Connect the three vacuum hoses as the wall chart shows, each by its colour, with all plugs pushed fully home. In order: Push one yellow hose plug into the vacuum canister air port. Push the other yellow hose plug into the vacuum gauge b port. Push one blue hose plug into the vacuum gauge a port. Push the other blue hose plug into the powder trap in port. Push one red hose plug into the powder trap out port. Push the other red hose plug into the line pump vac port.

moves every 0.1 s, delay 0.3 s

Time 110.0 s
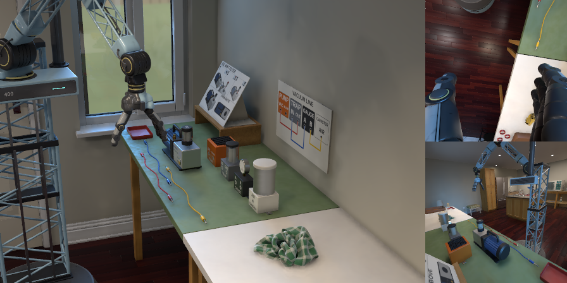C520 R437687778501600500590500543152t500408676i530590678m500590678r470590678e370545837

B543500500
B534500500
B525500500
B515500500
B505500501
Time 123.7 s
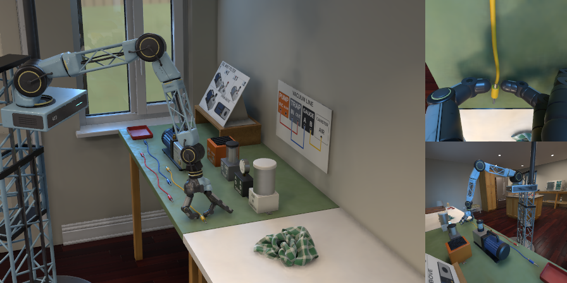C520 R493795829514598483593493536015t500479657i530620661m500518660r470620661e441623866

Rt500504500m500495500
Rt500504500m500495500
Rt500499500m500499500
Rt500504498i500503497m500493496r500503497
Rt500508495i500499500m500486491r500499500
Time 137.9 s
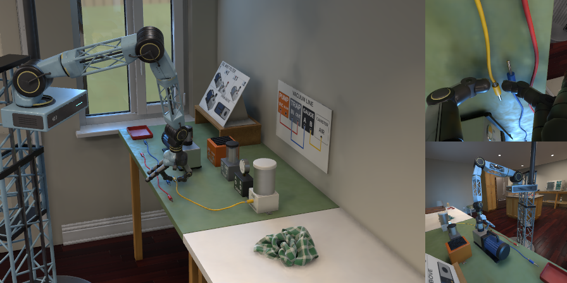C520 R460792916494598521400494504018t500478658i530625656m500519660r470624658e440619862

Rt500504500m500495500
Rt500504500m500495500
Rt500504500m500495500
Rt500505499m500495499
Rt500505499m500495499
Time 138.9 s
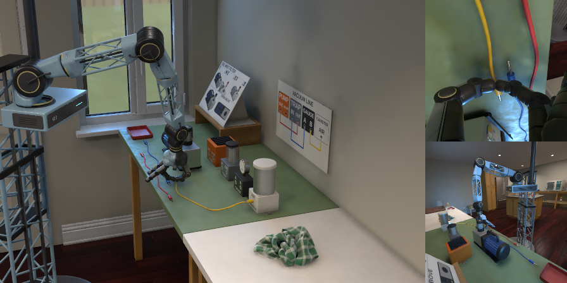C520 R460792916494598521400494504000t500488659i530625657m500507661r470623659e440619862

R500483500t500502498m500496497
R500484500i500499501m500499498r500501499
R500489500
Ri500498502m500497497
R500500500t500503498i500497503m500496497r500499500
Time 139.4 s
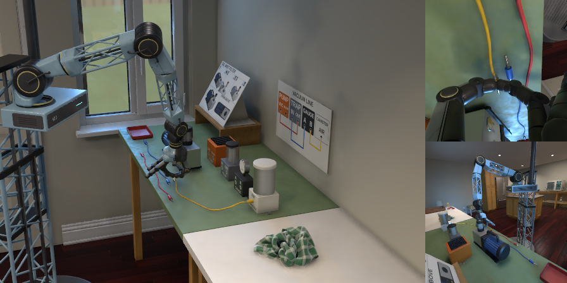C520 R459786916495598521400494504000t500489660i530625657m500508662r470623659e438614861

Rt500503498i500496504r500498501
Rt500502498i500496503
R500502501500499501500t500498499i500499501m500501499r500503498
R501504502500498501500t500490500i500503497m500510499r500507494
R501506503500498500500t500485500i500505496m500515500r500508493
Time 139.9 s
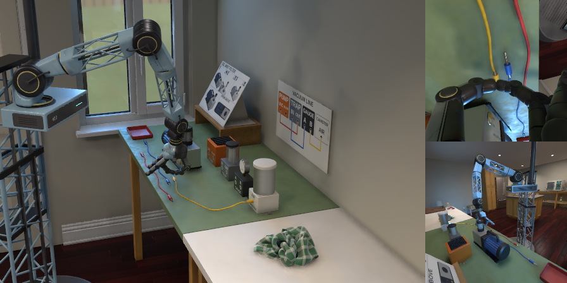C520 R460784917494598521400494504000t500489659i530622659m500509661r470618663e438612861

R501506504500497500500r500508493
R500506504500497500500i500505496r500505496
R501506504500497500500i500503497m500503500r500505496
R500507504500497500500i500501499
R500507504500496500500
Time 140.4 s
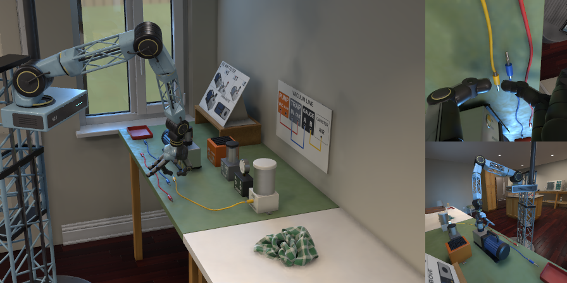C520 R460786918493598521400493500020t500477658i530622659m500521660r470620661e439615860

R501506504500497500500t500501500m500499500
R501505503500498500500t500501500r500502498
R500507502
R501509501500499500500
R507506502
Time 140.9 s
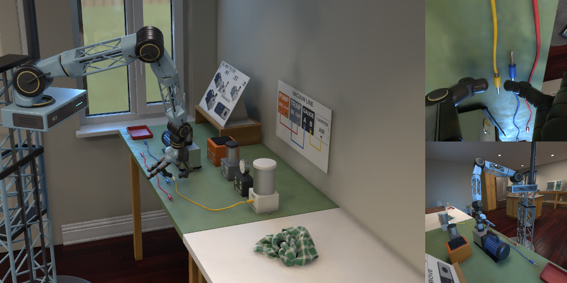C520 R460790920491598520400492494026t500474658i530625657m500524660r470623659e440619861

R513501503
R515500503
R516500502r500503497
R516500502
R515500503
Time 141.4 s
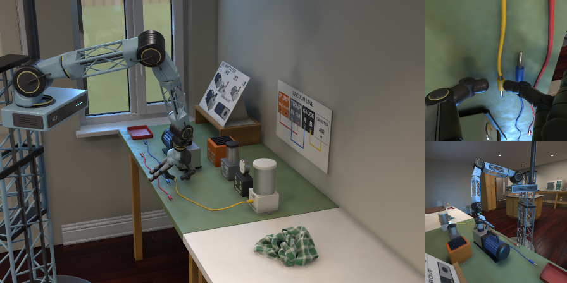C520 R463793921491598520401492492025t500475658i530625657m500523660r470623659e441623861

R508500502
R502499500
R495496496500497499500
R491493492500493499500
R494492486500492500500
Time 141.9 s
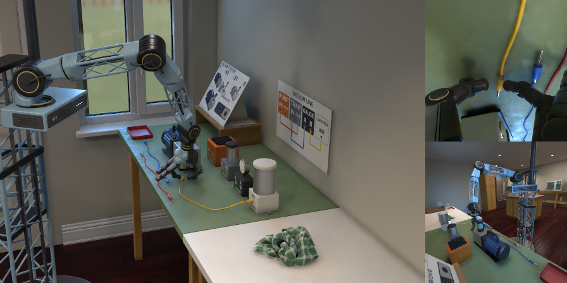C520 R471793923491598520401492492025t500475658i530625657m500523660r470622659e442627860

R501493483500493500500e498496482
R503496487e499499487
Re500501496
R500500500500499501500
hold
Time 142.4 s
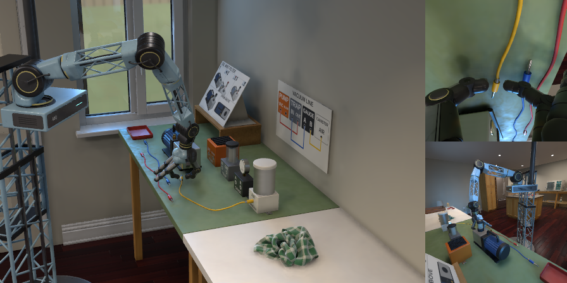C520 R469790917490598519402493482025t500475658i530625657m500523660r470622659e441624855

hold
hold
hold
hold
hold
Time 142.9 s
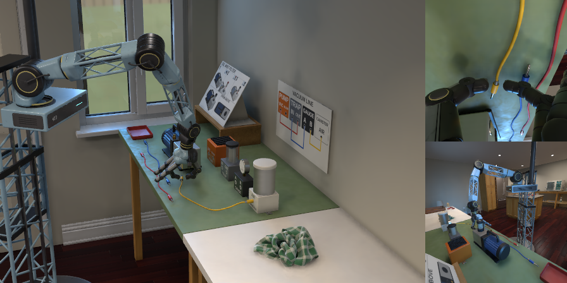C520 R469789916488598519402492480025t500475658i530625657m500523660r470622659e441625853

R499500500500502500500
R498500501500505500500
R497501502500507499500
R497503503500509499500
R496504503500509500500
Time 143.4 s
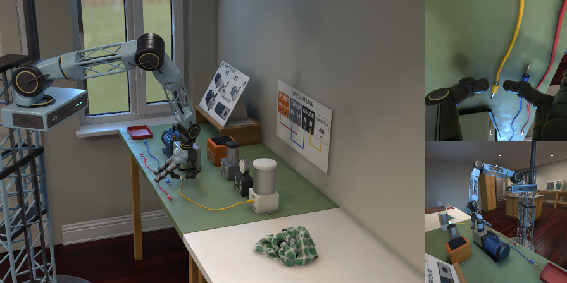C520 R469790916489598519402492482025t500475658i530625657m500523660r470622659e441625853

R497504502500508500500
R497504502500507500500
R498505502500505500500
R499505503
R499505503
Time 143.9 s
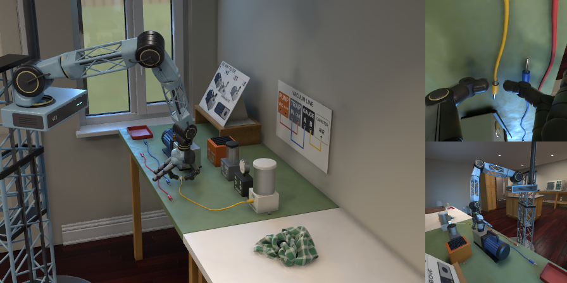C520 R468791917492598520400493497025t500475658i530625657m500523660r470622659e441623857

R499504503
R500504502
R501505502
R500505502
R499499500
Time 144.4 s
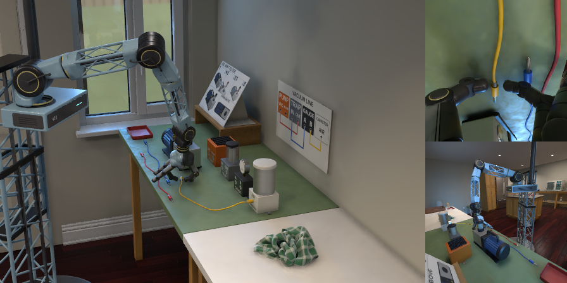C520 R467794919493598521400493501025t500475658i530625657m500523660r470622659e442624860

hold
hold
hold
hold
hold
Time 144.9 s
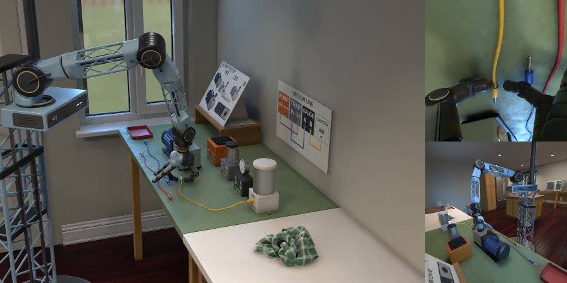C520 R467795919493598521400493501024t500475658i530625657m500523660r470622659e442625861

Rt500502500m500498500r500502498
Rt500505500m500495500
R500500500m500495500
Rt500504500m500495500r500503497
Rt500503500m500495500
Rt500503500m500495500
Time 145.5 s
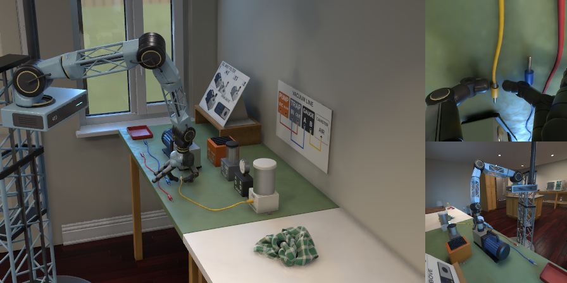C520 R467795919493598521400493501019t500478658i530625657m500520660r470621660e442625860

Rt500504500m500494500
Rt500504500m500494500
Rt500504500m500494500
Rt500500499m500498499
Rt500504497i500497502m500492495r500502498
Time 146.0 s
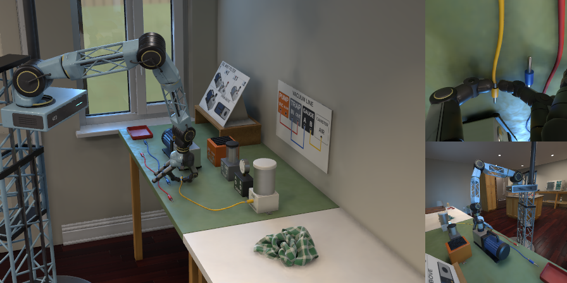C520 R467795919493598521400493501006t500482658i530625657m500512661r470621660e442625860

Rt500508494i500494505m500486490r500498501
Rt500510495i500493506m500485491r500494505
R500498500t500506497i500492506m500491495r500493506
R500494500i500492506m500492496r500494504
R500489500i500492506r500495503
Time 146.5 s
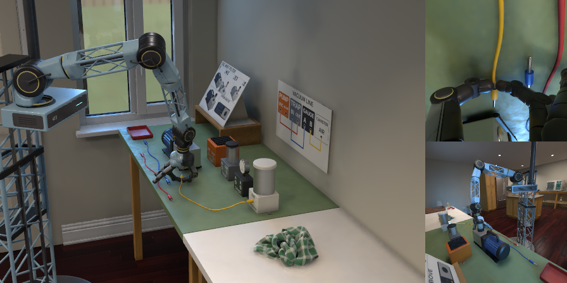C520 R467795919493598521400493501002t500484658i530621660m500509659r470617664e442625861

R500485499i500492505r500495503
R500484499i500492505r500494504
R500484500i500492505r500493504
R500489500i500492505
hold
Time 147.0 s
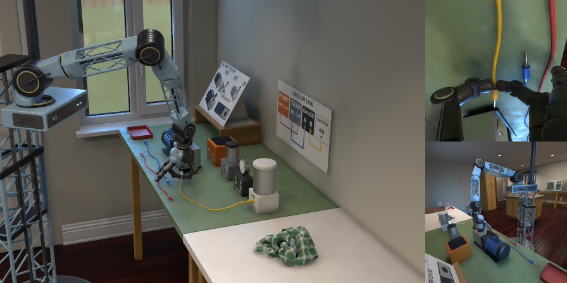C520 R467790919493598521400493501002t500484658i530608669m500509659r470608670e441621860

Rr500497501
hold
Rr500496502
R500498499500502500500r500496502
R503495497500505501500
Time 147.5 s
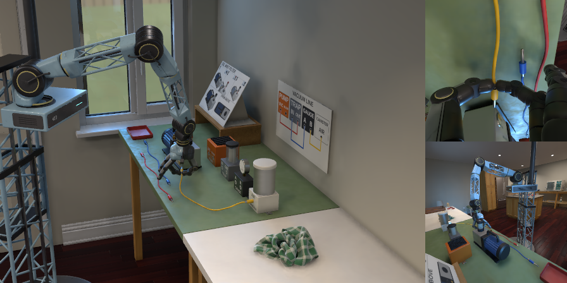C520 R467786919493598521400493501002t500484658i530599675m500509659r470599674e440618859

R513491487499513501500
R523488476498521502500
R532489466497526503500t500507497m500491495r500499500
R538493460497528504500t500508496m500489494
R541496458498529504500t500509495m500487493
R542499457499529503500t500510494m500485491
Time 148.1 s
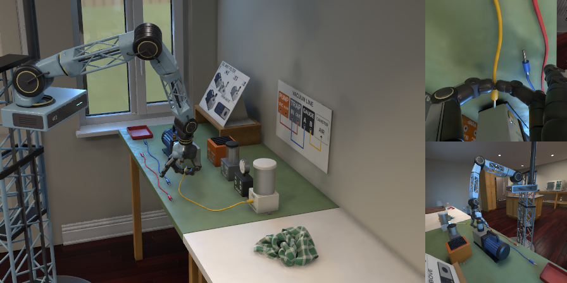C520 R472782914496598520402491520002t500484658i530599675m500509659r470596676e439615856

R543503459499528503500t500511494m500483490e502512488
R543506460499528504500t500512493m500482489
R542509464499528504500
R540511469499526503500m500482489
R533510478500521502500t500513493
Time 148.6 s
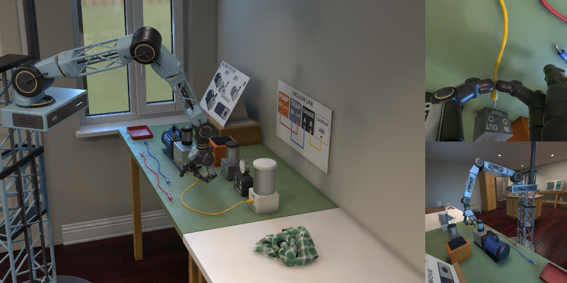C520 R495781891499598519428486568001t500484658i530599675m500508659r470595676e439618847

R524509489500516501500
R514506495500510500500
R507503499500505500500
R502501500
Rt500510494i500499500m500486492r500499501
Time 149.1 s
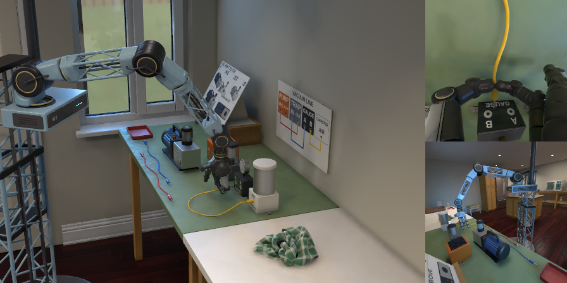C520 R514786877500598519465482592001t500484658i530599675m500508660r470595676e441630844

Rt500506496m500491495r500498501
Ri500499500r500499500
Ri500498501
R502499501i500497501
R504499501499501500500
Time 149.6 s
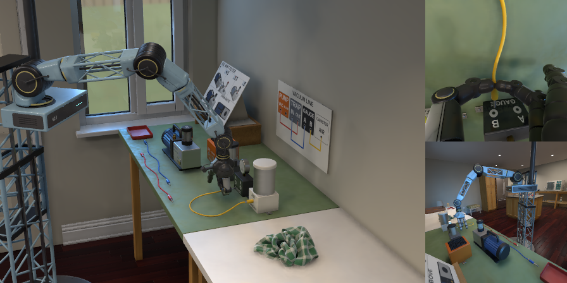C520 R516787877501598519469482593001t500484659i530598675m500509660r470594677e442632845

R505499501499501501500
R504499502
R504499501
R505498501
R505499501
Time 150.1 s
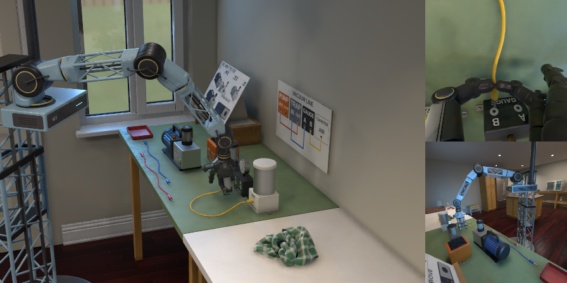C520 R517786877501598518470483594001t500484659i530595676m500509660r470594676e442632846

R504500501
R504500501
R504499502
R504500502
R504500502
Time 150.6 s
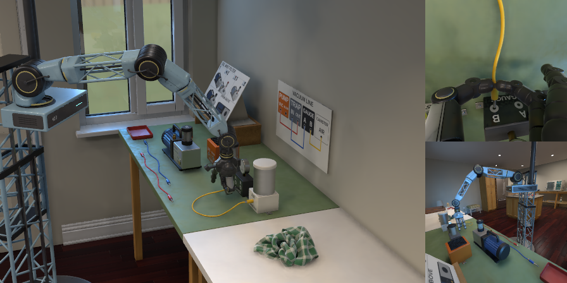C520 R520786878500598518470483594001t500484659i530595676m500509660r470594676e442634847

R505500502500498500500
R505499502500496500500
R505499502500496499500
R505498502500496499500
R505498502501495499500t500508495m500489494r500501500
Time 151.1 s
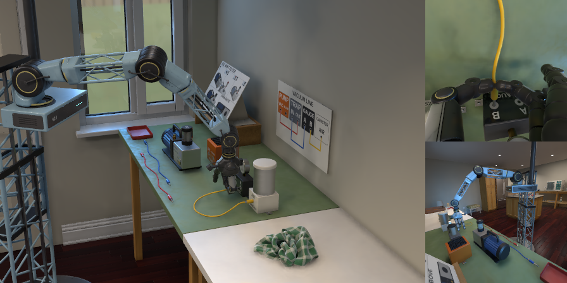C520 R522786879500598518469483594001t500484659i530595676m500509660r470594676e443636848

R506498503501495499500t500510495m500487493
R507498504500495499500t500511494m500485492
R507498504500495499500t500512493m500484490
R507498504t500513492m500482489
R509498505t500514491m500481488
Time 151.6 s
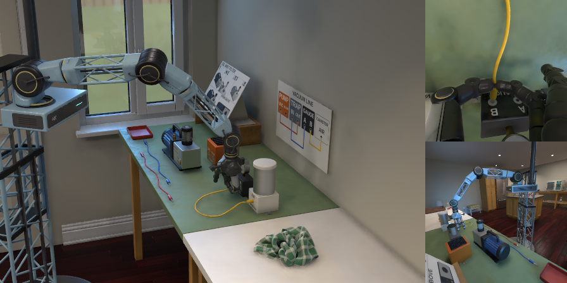C520 R524786880499598519461482591001t500484659i530595676m500508660r470595676e443638848

R510498506
R511498506
R511498505
R509498505
R507498504
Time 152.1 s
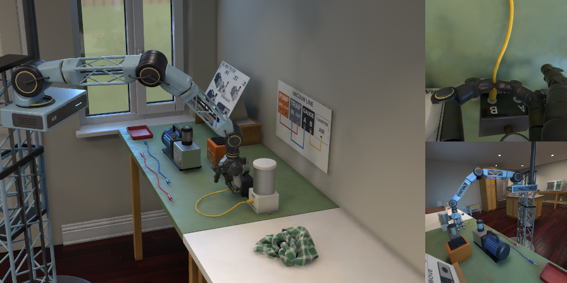C520 R526786880499598519458483589001t500483659i530595676m500508660r470595676e443640848

hold
R505498504
R502498503
R500499502
R498500501
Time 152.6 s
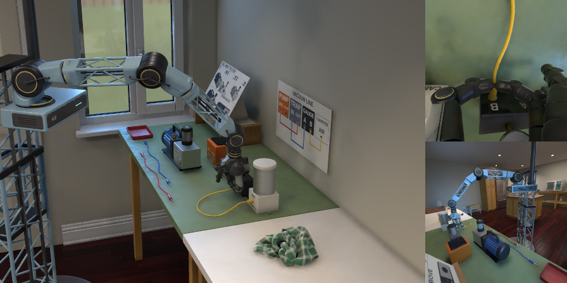C520 R528786881499598519458483589001t500483659i530595676m500508660r470595676e444642849

R497500501
hold
hold
R499500501
R499499501500500500500t500512493i500508496m500487492r500508496
